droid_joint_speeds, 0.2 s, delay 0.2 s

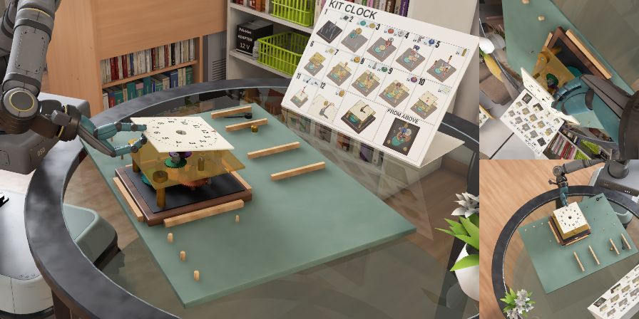R joints 11 40 -47 95 95 92 52, 529 -196 150, 74 63 25, 23 11 -97, 1, tips 14 40 103, 20 53 105, 5 53 105. Torso joints 229. Base. Camera 1010 -1084 649, -27 83 -49, 95 33 3

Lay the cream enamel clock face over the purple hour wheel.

[0.00, 0.00, 0.00, 0.00, 0.00, 0.00, 0.00, 1.00, 0.000, 0.000, 0.000, 0.000, 0.000, 0.000, 0.000, 0.000, 0.000, 0.000, 0.000, 0.000, 0.00]
